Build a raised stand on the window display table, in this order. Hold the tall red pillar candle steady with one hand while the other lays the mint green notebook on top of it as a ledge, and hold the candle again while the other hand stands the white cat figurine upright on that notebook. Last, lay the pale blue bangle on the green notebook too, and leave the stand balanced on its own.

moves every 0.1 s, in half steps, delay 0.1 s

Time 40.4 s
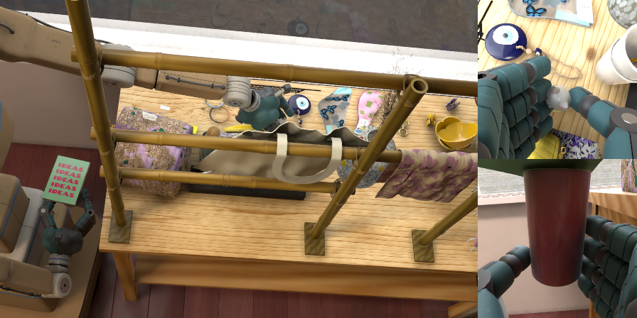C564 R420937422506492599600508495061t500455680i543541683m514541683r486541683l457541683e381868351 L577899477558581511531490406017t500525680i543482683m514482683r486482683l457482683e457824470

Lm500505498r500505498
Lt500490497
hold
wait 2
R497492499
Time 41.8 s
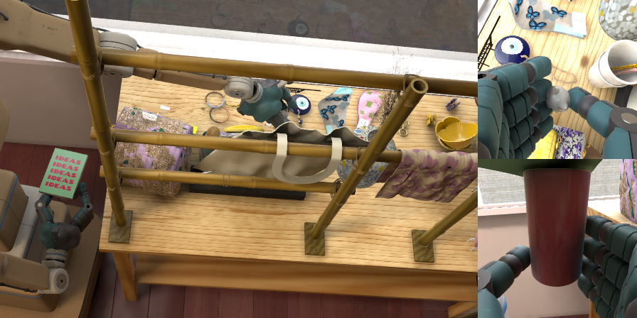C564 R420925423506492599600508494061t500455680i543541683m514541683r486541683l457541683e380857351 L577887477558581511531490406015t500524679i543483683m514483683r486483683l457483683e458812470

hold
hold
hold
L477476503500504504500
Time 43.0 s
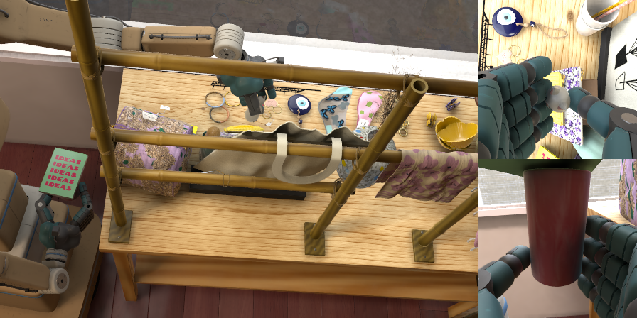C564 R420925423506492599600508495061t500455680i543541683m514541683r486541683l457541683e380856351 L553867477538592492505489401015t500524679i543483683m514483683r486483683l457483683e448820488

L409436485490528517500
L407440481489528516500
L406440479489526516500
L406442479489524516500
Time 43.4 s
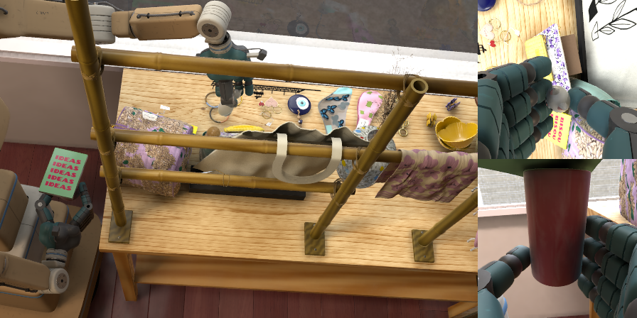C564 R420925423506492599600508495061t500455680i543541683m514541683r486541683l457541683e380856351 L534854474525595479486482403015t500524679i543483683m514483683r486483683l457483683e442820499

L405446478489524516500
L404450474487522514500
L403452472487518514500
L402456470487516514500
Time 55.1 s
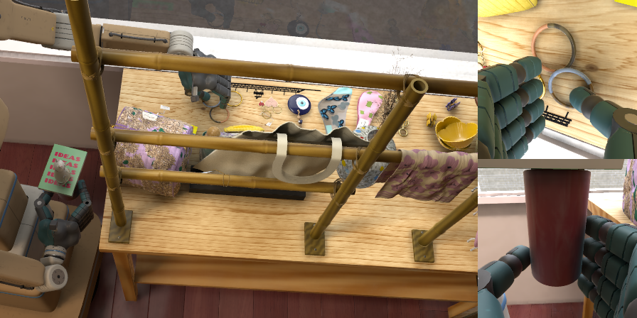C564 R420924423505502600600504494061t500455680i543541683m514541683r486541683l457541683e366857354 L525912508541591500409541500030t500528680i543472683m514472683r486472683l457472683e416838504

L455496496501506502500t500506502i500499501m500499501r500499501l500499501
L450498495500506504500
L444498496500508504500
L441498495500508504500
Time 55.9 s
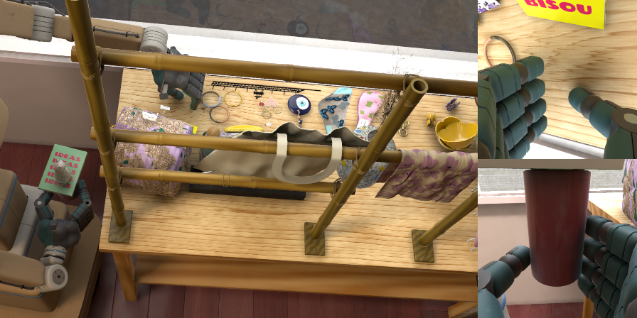C564 R420924423505502600600504494061t500455680i543541683m514541683r486541683l457541683e366857354 L502912507537593496408537511029t500528680i543474683m514474683r486474683l457474683e396841513

L424498485500512500500
L423498483499512498500
L422500481498514496500t500503501
L423500479498514494500
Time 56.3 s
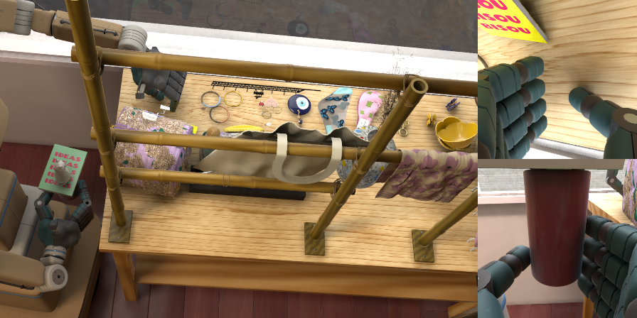C564 R420924423505502600600504494061t500455680i543541683m514541683r486541683l457541683e367857354 L486912504536593493409537519029t500529680i543474683m514474683r486474683l457474683e381840517

L422500477498514494500
L425500478498512494500
L433500481498512494500
L443500483498510494500t500504501
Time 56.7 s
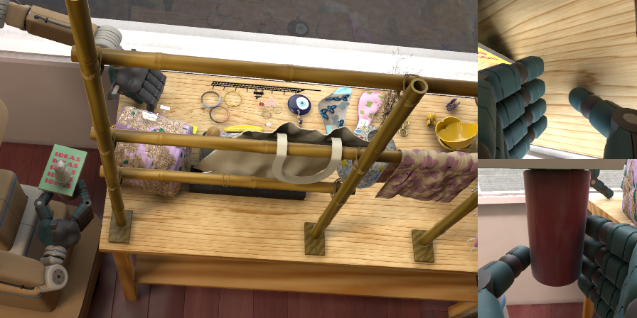C564 R420924423505502600600504494061t500455680i543541683m514541683r486541683l457541683e367857354 L470912500540591488413541527029t500528680i543474683m514474683r486474683l457474683e364837520

L455500487498508496500
L465500489497506499500
L480500493
hold
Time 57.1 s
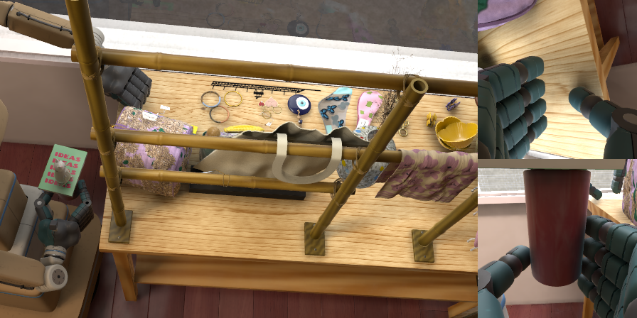C564 R420924423505502600600504494061t500455680i543541683m514541683r486541683l457541683e367857354 L460911497541590484416544532029t500528680i543474683m514474683r486474683l457474683e354834521

L497502499500500500500t500505501
hold
L503498501
L517486504501498502500
L537474510501494502500t500505501
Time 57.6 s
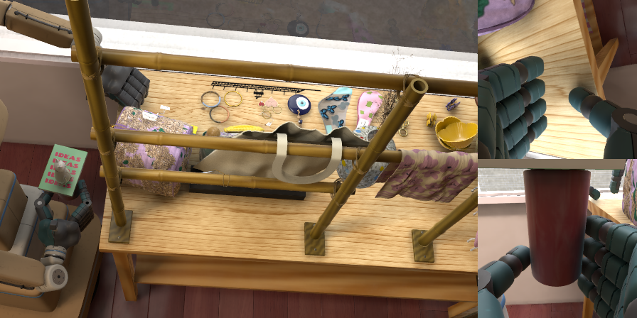C564 R420924423505502600600504494061t500455680i543541683m514541683r486541683l457541683e367857354 L460911496541590484416544532029t500529680i543474683m514474683r486474683l457474683e354834521

L561474515502490504500t500501500
L580482520502486506500t500498499
L593486523501482508500
L598486525501480508500
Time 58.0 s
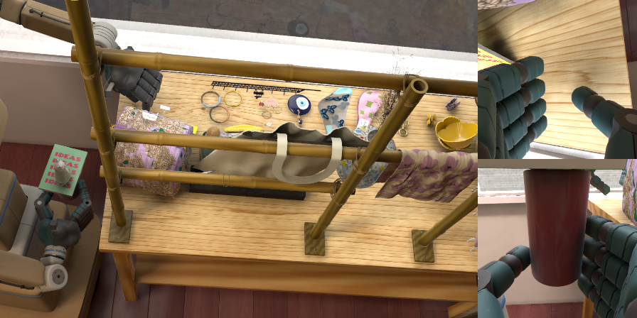C564 R420924423506502600600504494061t500455680i543541683m514541683r486541683l457541683e367857354 L472908500539591487413541527032t500532681i543474683m514474683r486474683l457474683e366835523

L602486524503482507500t500498500
L600488520504482505500
L600490516503482501500
L597492513502482499500
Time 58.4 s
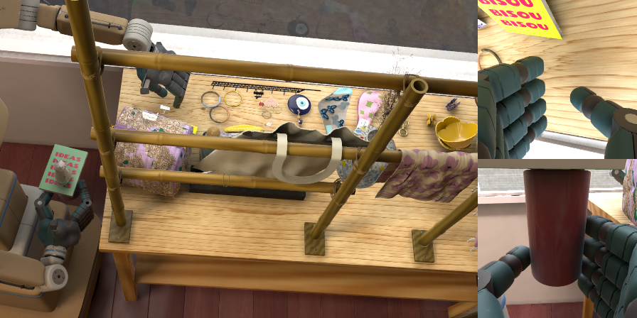C564 R420924423505502600600504494061t500455680i543541683m514541683r486541683l457541683e366857354 L497906506535594494407535513030t500530680i543474683m514474683r486474683l457474683e395838516

L592492511502484499500
L584494507501486497500
L572496506501488497500
L561496504501490497500
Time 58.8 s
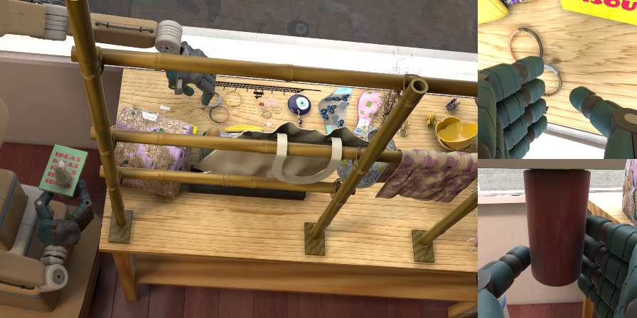C564 R420924423506502600600504494061t500455680i543541683m514541683r486541683l457541683e366857354 L515906508535594498406535504030t500530680i543474683m514474683r486474683l457474683e409837511

L549494503503492497500
L536494502503494497500
L518496501501496497500
L504496498
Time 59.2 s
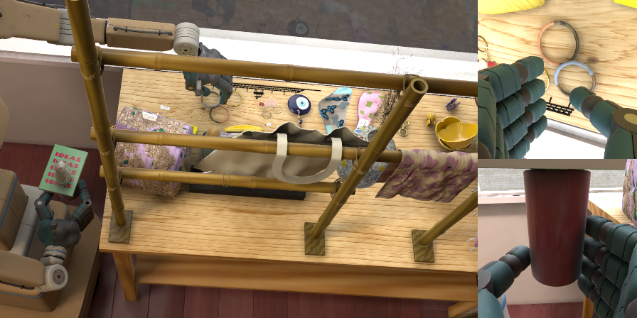C564 R420924423505502600600504494061t500455680i543541683m514541683r486541683l457541683e366857354 L526906509535594500406535498030t500529680i543474683m514474683r486474683l457474683e421835505

hold
hold
hold
hold
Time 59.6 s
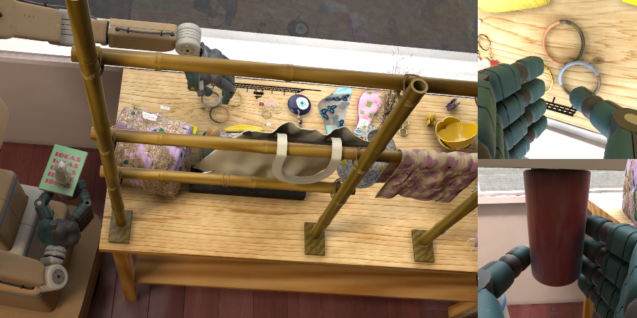C564 R420924423505502600600504494061t500455680i543541683m514541683r486541683l457541683e366857354 L527906509536593501407536497030t500529680i543474683m514474683r486474683l457474683e421835505

L499508498
Rt500524495i500489498m500489498r500488498 L501520497
L502522495
L504518494
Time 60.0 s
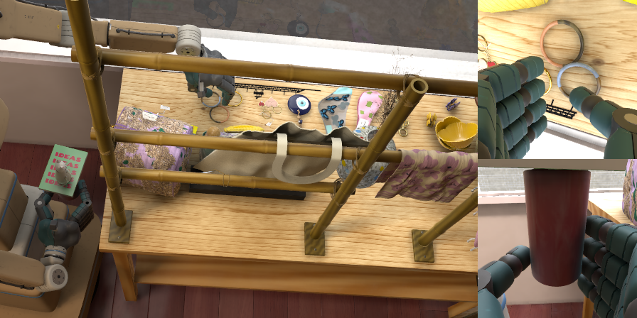C564 R420924423505502600600504494061t500455680i543541683m514541683r486541683l457541683e366857354 L528909509536593501407536497030t500529680i543474683m514474683r486474683l457474683e422835504

L503516497
L501512497
hold
hold
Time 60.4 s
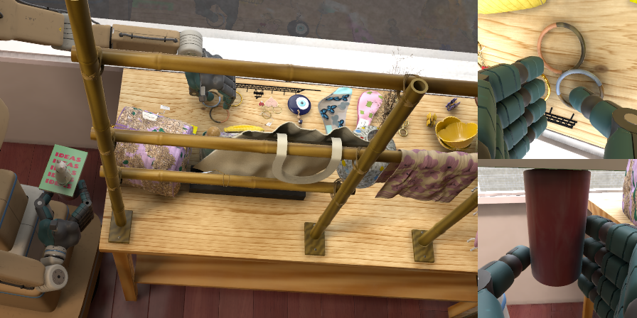C564 R420924423505502600600504494061t500455680i543541683m514541683r486541683l457541683e366857354 L529912509536593501407536497029t500529680i543474683m514474683r486474683l457474683e424835501

hold
L487502499500502500500
L476500500501502502500t500502501
L466500502500502504500t500503501
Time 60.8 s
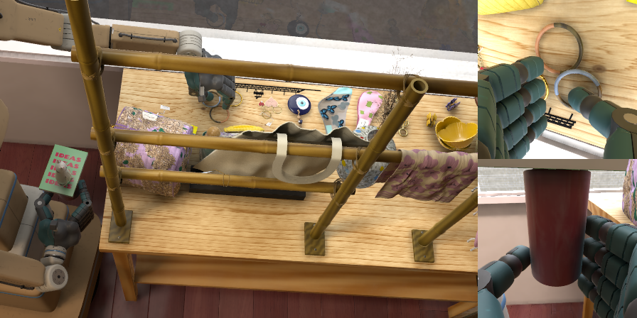C564 R420924423506502600600504494061t500455680i543541683m514541683r486541683l457541683e366857354 L528913509535594500407535498027t500527680i543474683m514474683r486474683l457474683e424835502

L463500501501504506500t500504501
L461500501501504506500t500505501
L461500501499504507500
L464500502499504507500
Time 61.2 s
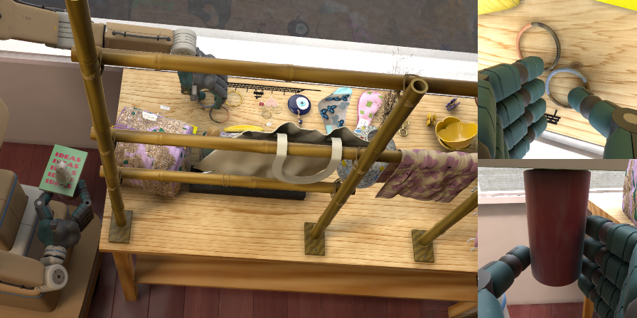C564 R420924423505502600600504494061t500455680i543541683m514541683r486541683l457541683e366857354 L521913509532595500405532501028t500527680i543474683m514474683r486474683l457474683e419837504

L464502502501504506500t500505501
L465502500501504506500
L465502500501504506500t500505501
L477502501500502504500t500506502
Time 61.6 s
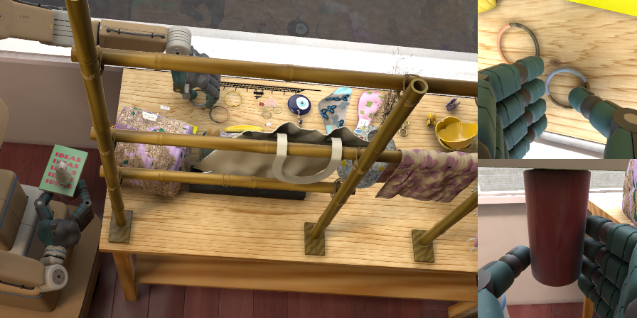C564 R420924423505502600600504494061t500455680i543541683m514541683r486541683l457541683e366857354 L514913509527596499404527504029t500528680i543474683m514474683r486474683l457474683e414838507

hold
hold
L480502498t500506502
L466502497500504500500
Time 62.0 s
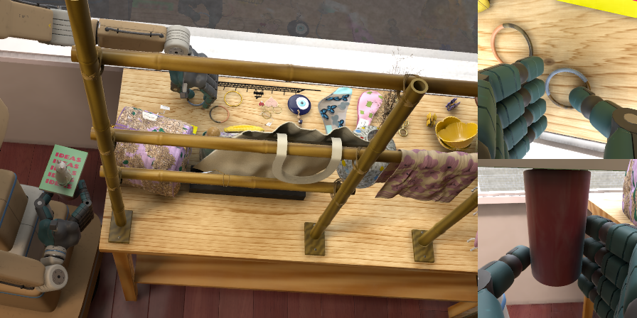C564 R420924423505502600600504494061t500455680i543541683m514541683r486541683l457541683e366857354 L513913509527596499404527504029t500529680i543474683m514474683r486474683l457474683e414837507

L453502496499506498500
L446502497499506498500
L442502497499508498500
L439502494499508498500
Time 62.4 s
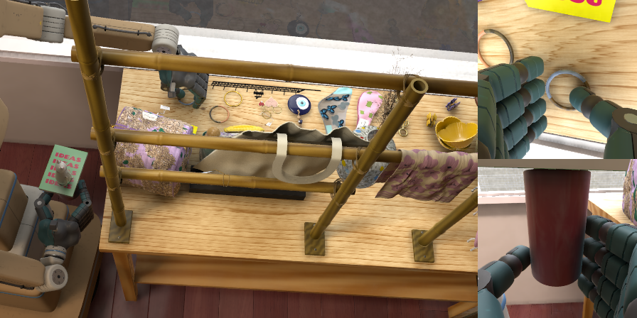C564 R420924423505502600600504494061t500455680i543541683m514541683r486541683l457541683e366857354 L503912509528596497405528509030t500529681i543474683m514474683r486474683l457474683e403839512

L436504493499508498500
L435504491499510498500
L434504489500510500500t500506501
L435504486500510500500
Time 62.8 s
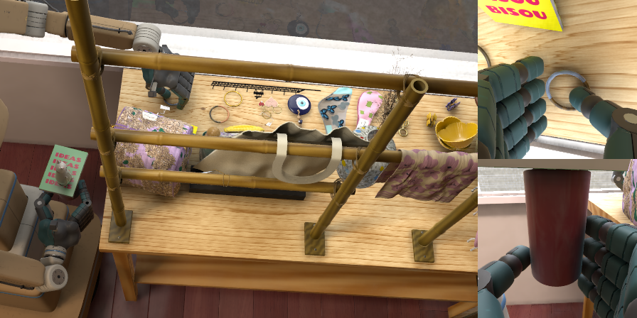C564 R420924423505502600600504494061t500455680i543541683m514541683r486541683l457541683e367857354 L491912507530595495406530516030t500529681i543474683m514474683r486474683l457474683e390840516

L436504484499510498500
L437504481497510499500
L437504479498510501500
L438504477500510500500
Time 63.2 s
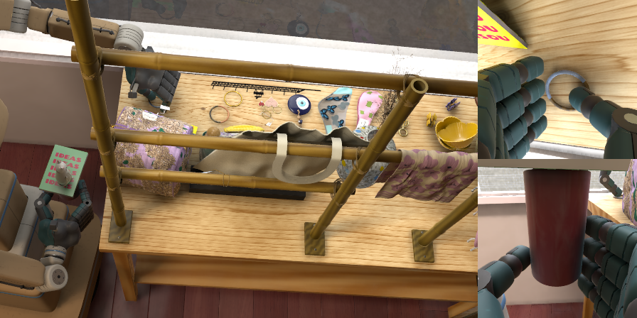C564 R420924423505502600600504494061t500455680i543541683m514541683r486541683l457541683e367857354 L479912503530595493408531523029t500529680i543474683m514474683r486474683l457474683e378839518

L438504477499510498500
L439504479497510499500
L439506480497510499500
L444506481499510498500t500507502
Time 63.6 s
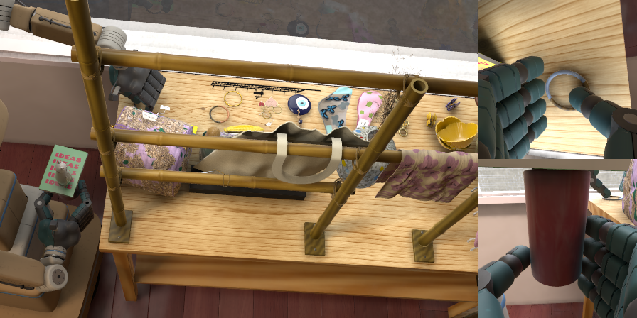C564 R420924423505502600600504494061t500455680i543541683m514541683r486541683l457541683e367857354 L468912499531594490411533530029t500528680i543474683m514474683r486474683l457474683e367838519

L449506483498508501500t500508502
L460506487498504501500
L475506491498502501500t500509502
hold
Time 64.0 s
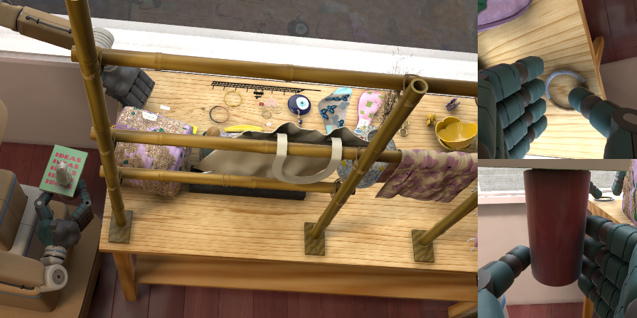C564 R420924423505502600600504494061t500455680i543541683m514541683r486541683l457541683e367857354 L461912496531594488412533534028t500528680i543474683m514474683r486474683l457474683e361837519

hold
Lt500510502
hold
L491504499
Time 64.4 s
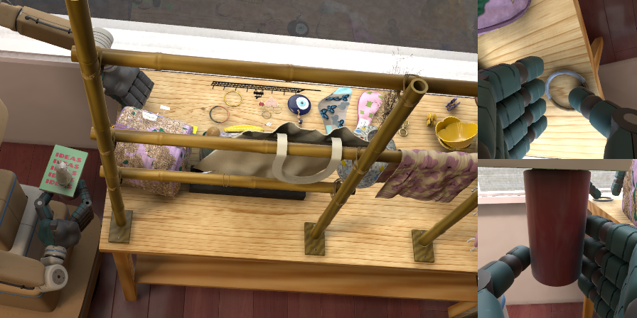C564 R420924423505502600600504494061t500455680i543541683m514541683r486541683l457541683e367857354 L461912496531594488412533535029t500528680i543474683m514474683r486474683l457474683e361837519

L482504499500496500500
L471504499
L468504501500496500500t500510503
L468504501500496500500
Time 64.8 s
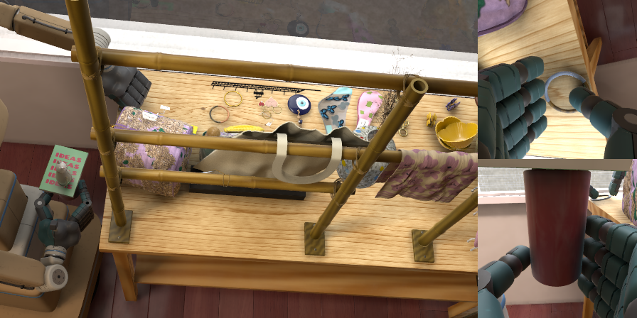C564 R420924423505502600600504494061t500455680i543541683m514541683r486541683l457541683e367857354 L458912496531594489412533533029t500529680i543474683m514474683r486474683l457474683e359837519

L472504501500496500500
L477504501500494500500
L486500502498492496500
L490496502497488493500
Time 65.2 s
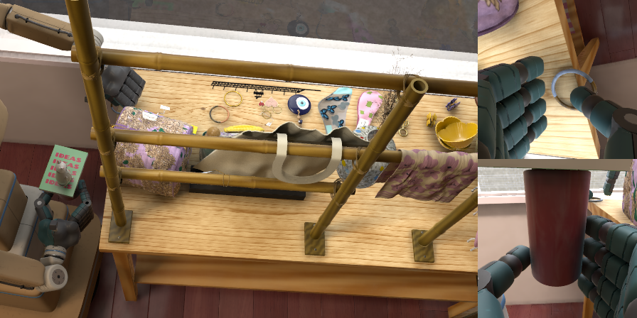C564 R420924423505502600600504494061t500455680i543541683m514541683r486541683l457541683e367857354 L455912496532594490411534530031t500531681i543474683m514474683r486474683l457474683e355835520

L494488501497482488500t500504500
L497478499497478482500t500496498
L496476502495474478500t500493498
L491476504496474476500
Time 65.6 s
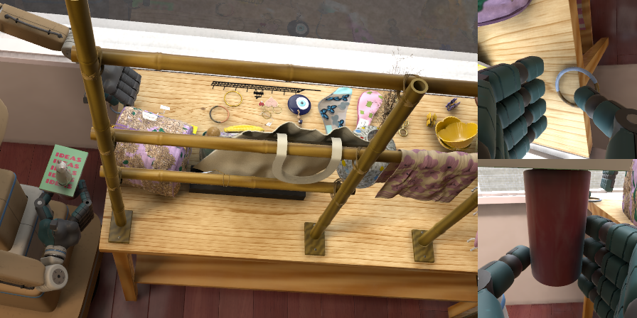C564 R420924423505502600600504494061t500455680i543541683m514541683r486541683l457541683e367857354 L454909497545589493412545514034t500534681i543474683m514474683r486474683l457474683e346833519

L472484512496484471500
L454494520496498465500
L442502523497508462500
L446504521498510464500
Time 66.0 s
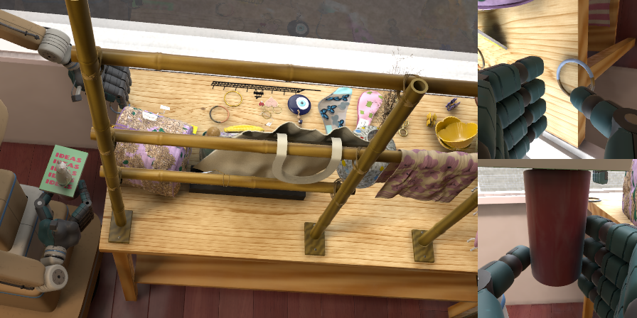C564 R420924423505502600600504494061t500455680i543541683m514541683r486541683l457541683e367857354 L447907501565576492424565508031t500530681i543474683m514474683r486474683l457474683e329824517

L466510512498512475500
L487516506498514486500
L498518501499514492500
L496520500499512494500
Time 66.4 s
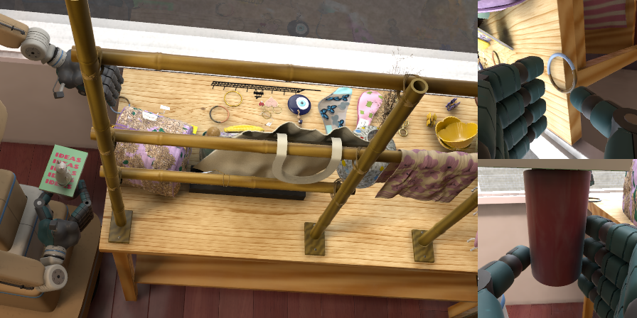C564 R420924423506502600600504494061t500455680i543541683m514541683r486541683l457541683e367857354 L442910503573567485434574513031t500530681i543474683m514474683r486474683l457474683e325822515

L495518498499512494500
L497520497498514494500
L499518498497516493500
L503516497499516492500
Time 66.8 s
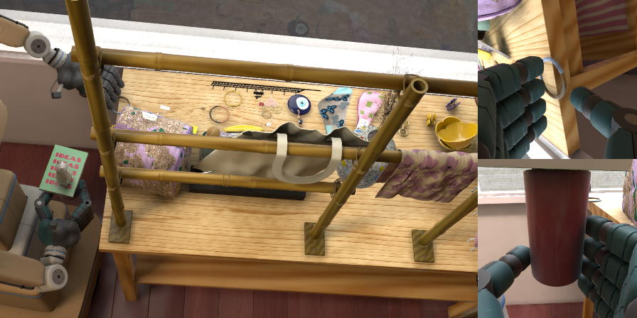C564 R420924423505502600600504494061t500455680i543541683m514541683r486541683l457541683e367857354 L442915503574562476440578518031t500530681i543474683m514474683r486474683l457474683e327825515

L505514496498514490500
L509510492496514486500
L515504489495514483500
L513500490494512485500
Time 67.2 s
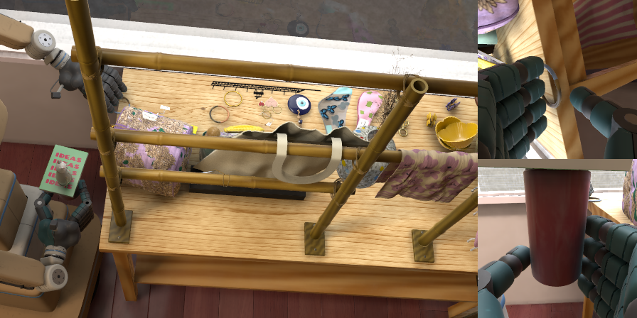C564 R420924423506502600600504494061t500455680i543541683m514541683r486541683l457541683e367857354 L444918501577554466451584522031t500530681i543474683m514474683r486474683l457474683e332829514

L510498493496508491500
hold
hold
L497498499500500500500
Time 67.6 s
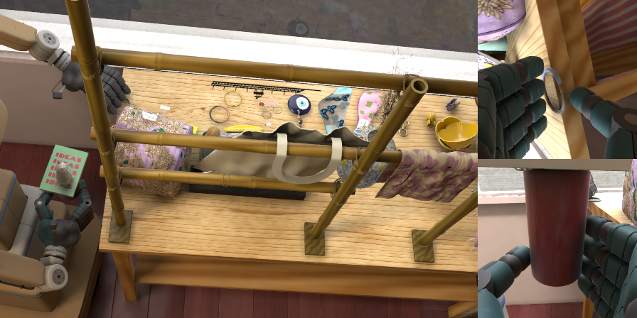C564 R420924423505502600600504494061t500455680i543541683m514541683r486541683l457541683e367857354 L446918500578550462455587522031t500530681i543474683m514474683r486474683l457474683e334830514

hold
hold
L494496496t500496500i500503500m500503500r500503500l500503500
L489496496t500495500i500505500m500505500r500505500l500505500
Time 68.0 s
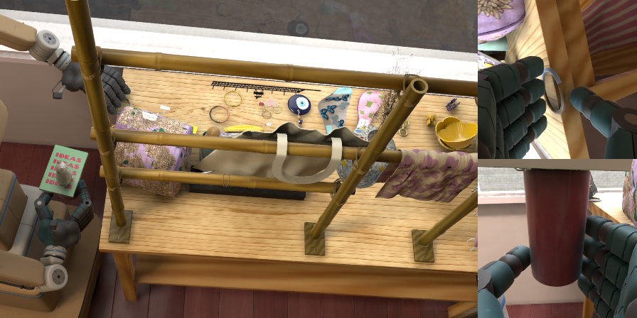C564 R420924423505502600600504494061t500455680i543541683m514541683r486541683l457541683e367857354 L446918500578550462455587521030t500530680i543474683m514474683r486474683l457474683e334830514

Lt500495500
Lt500495500i500505500m500505500r500505500l500505500
Lt500495500i500504500m500504500r500504500l500504500
Lt500495500i500504500m500504500r500504500l500504500
